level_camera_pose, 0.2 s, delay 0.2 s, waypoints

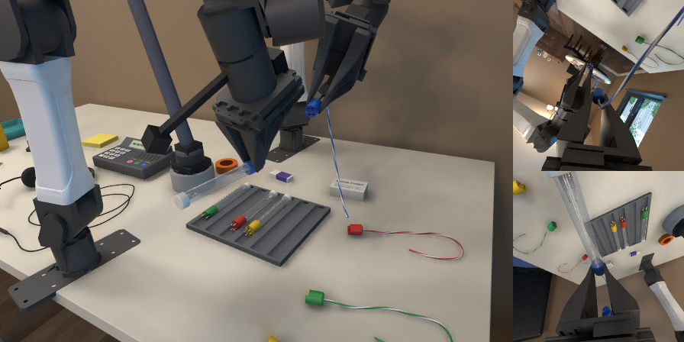R -17 199 436, 23 90 37, -70 -11 70, 17. L 80 148 520, -52 44 -73, 85 33 -40, 18. Camera 387, -3 44 90, 100 6 0
R496550359523590537430489570017 L520537380448544427585533460018

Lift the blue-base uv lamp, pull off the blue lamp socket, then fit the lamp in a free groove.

R496550359523590538430489570012 L520537380448544427585533460013
